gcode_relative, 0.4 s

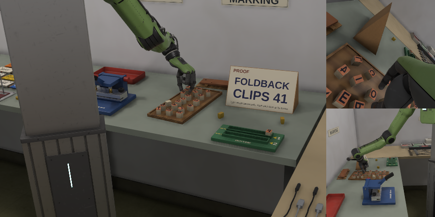R 337 -492 59, -13 10 -99, -70 -71 2, 17, tips 15 25 124, 15 70 125, 6 43 74, -10 40 66. Base. Camera -1522 -137 813, 91 -12 -41, -16 -98 -6

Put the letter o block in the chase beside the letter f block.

G91 G1 X-5.6 Y-5.9 Z-8.5 A0.5 B0.5 C0.0 S17.1
